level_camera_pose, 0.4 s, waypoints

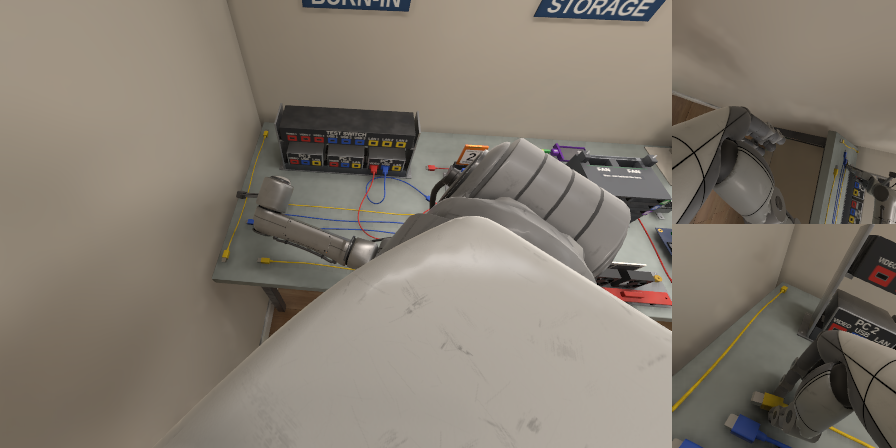R -204 739 534, -24 97 2, 8 0 100, 2, tips 16 37 134, 20 62 136, 7 48 71, -11 45 63. L -268 701 -127, 40 -15 90, 56 -74 -38, 104, tips 9 10 133, 25 -112 135, 6 -113 135, -11 -113 131. Base. Head -47 59. Camera 751, 0 85 52, 100 0 0
R449685383476597502508500600002t500500500i500500500m500500500r500500500 L433675218540485590556426462104t500500500i500500500m500500500r500500500 B500500500 E500500

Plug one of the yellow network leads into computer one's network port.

R450679384476597503513500599000t502519493i500481492m500501496r500501497
